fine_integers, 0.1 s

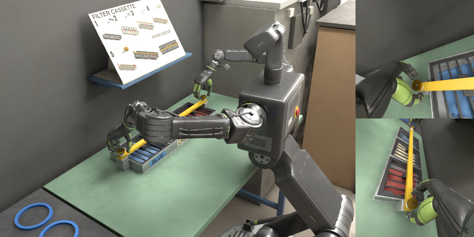R 477 -318 98, 1 0 -100, 47 88 1, 47, tips 15 16 124, 24 78 125, 6 78 125, -10 40 66, -21 39 59. L 548 301 100, 0 1 -100, -95 -30 0, 46, tips 15 -16 124, 24 -77 125, 6 -77 125, -10 -40 66, -22 -39 60. Base. Camera -328 1231 915, 47 -74 -48, -86 -51 -5
47678,-31798,9827,7625,30429,71,4689,1471,1573,12417,2392,7768,12549,619,7756,12524,-983,4035,6595,-2103,3879,5943,54813,30113,10028,-25308,18530,109,4587,1495,-1633,12412,2366,-7703,12521,642,-7738,12538,-991,-4014,6603,-2154,-3874,5985,0,0,0

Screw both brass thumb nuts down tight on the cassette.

47657,-31777,9798,5346,30936,87,4691,1488,1560,12415,2396,7809,12546,640,7786,12519,-986,4042,6612,-2073,3880,5942,54803,30083,10031,-26628,16595,132,4578,1506,-1567,12410,2363,-7709,12519,630,-7812,12535,-996,-4016,6600,-2132,-3871,5993,0,-1,-1
